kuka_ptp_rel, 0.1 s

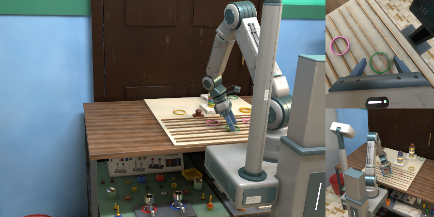R joints -24 30 -12 124 -22 49 -31, 404 -1 37, -24 -44 -87, -87 49 -1, 80. Torso joints 444. Base. Camera -997 682 599, 92 -23 -31, -23 -97 3

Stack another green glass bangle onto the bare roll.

PTP_REL {A1 0.02, A2 0.32, A3 0.02, A4 -0.04, A5 -0.02, A6 -0.26, A7 0.09}
